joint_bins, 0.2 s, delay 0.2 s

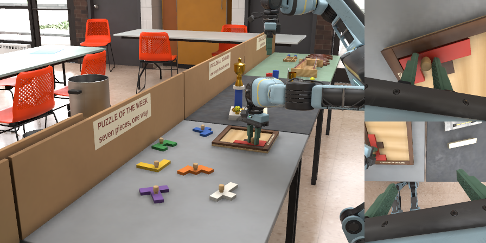R joints 7 138 38 89 132 -93 27, 489 -342 369, 0 0 -100, 0 -100 0, 110. L joints 120 -7 -101 62 92 -80 115, 542 -83 35, 2 2 -100, 71 -70 0, 26. Torso joints 341. Base. Camera 576 1628 661, 14 -94 -31, -99 -15 -1

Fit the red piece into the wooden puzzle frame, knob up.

128 128 128 128 128 128 128 255 135 135 134 134 131 120 128 87 128 128 128 128
